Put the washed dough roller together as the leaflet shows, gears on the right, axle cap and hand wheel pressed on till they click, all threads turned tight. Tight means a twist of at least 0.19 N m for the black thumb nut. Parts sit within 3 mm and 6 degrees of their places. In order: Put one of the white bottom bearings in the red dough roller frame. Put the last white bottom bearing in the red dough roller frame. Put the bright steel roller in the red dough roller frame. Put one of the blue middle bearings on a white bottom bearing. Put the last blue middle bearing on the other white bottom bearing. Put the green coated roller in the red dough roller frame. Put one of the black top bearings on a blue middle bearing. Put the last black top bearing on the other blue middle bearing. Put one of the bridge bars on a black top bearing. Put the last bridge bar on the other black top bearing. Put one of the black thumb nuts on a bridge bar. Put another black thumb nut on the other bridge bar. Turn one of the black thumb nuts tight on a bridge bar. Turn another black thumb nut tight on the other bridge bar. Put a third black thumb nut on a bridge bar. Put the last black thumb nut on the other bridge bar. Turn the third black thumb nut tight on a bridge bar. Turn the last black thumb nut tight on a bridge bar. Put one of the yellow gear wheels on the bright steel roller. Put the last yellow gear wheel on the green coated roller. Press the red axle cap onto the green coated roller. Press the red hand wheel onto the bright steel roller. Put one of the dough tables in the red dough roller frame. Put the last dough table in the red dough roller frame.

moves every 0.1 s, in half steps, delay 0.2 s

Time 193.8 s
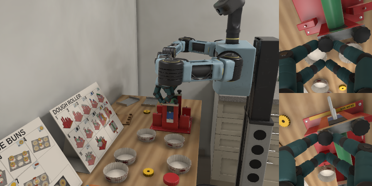C519 R535609582500600500573500431019t519482630i519517631m481507627r481493627e570551650 L523608541500600500573500432020t518518631i519482631m481492628r481508628e523552465

R498498523499652501500t500507498i500490497m500501500r500499500 L498498523499652499500t500496499i500507498m500495502r500505502
R502498524500652500500t500506498i500491497m500502500r500498500 L502498524501652499500t500497499i500506498m500496501r500504501
R508498524500650500500t500505499i500492498m500503501r500497501 L507498522501650499500t500498499i500505498m500496501r500504501
R512498522500650500500i500493498m500503501r500497501 L512498522501650499500r500503501
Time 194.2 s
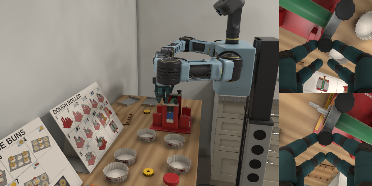C519 R533608586500600500500500400020t519482631i519518631m481508628r481492628e572550652 L522608544500600499500499400021t518518631i519481632m481487630r481513630e522553468

R516498520500650500500i500492498m500501501r500499501e516496515 L516498520500652500500i500505499e495502520
R521498516500652500500m500501500r500499500e516492515 L521498516500652500500t500496499i500508498m500501500r500499500e497498521
R522498512500652500500i500492498r500499501e515492513 L523500513500652500500t500494498i500510497m500504498r500496498e498498517
R524498509500650500500t500503499i500493498m500502501r500498501e515494513 L524500509500650500500m500505498r500495498e499500513
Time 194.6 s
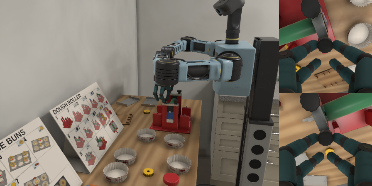C519 R535608589500600500427500432020t518482631i519519631m481510629r481490629e575550654 L524608548500600499427500431021t518518631i519481631m481485630r481515630e521553472

R526498505500650500500t500502499i500494498m500503501r500497501e512498511 L526500505500650500500i500509497m500503499r500497499e500502508
R525498499500650500500i500495498m500503501r500497501e509496505 L527498500501650499500i500508498m500501500r500499500e497500503
R525498493500652500500m500503501r500497501e506498505 L527498495501652499500t500495499
R525498490500644500500t500503499i500493498m500501500r500500499e503496503 L525498490500644500500i500507498m500499501r500501501
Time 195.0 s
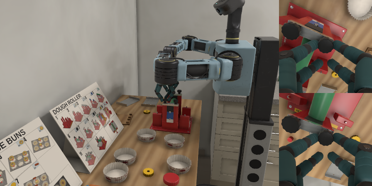C519 R538608591500600500400500506021t518482631i519519631m481512629r481487630e577549656 L527608549500600500400500506020t518518631i519482631m481488629r481511629e521553473

R518498492500606500500t500505499i500490497m500497499r500504499e500498500 L518498492500606500500
R511498494500562500500t500506498i500488496m500494498r500506498e500496500 L511498494t500495499i500505499m500498501r500502501
Rt500507498m500494498 L506498497500526500500t500496499i500504499m500497501r500503501
Rt500506498i500489496m500497499r500502499 Lt500497499i500503499
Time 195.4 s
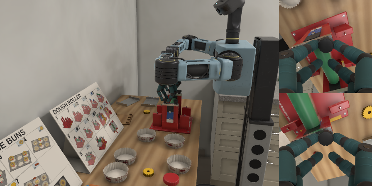C519 R541608589500600500423500564020t518482631i519518631m481511629r481489629e578548656 L530608548500600500423500564020t518519631i519482631m481487630r481512630e521553472

Rt500504499i500491497m500501500r500499500 Lm500497500r500503500
Rt501503499i500493498m500504501r500497501 Li500503499
Rt500502499i500495498m500503501 Lt500498499i500502499m500499500
R504498498500506500500t500501500i500498500m500499500r500500501 L504500498500506500500t500499500i500501500m500501500r500499500
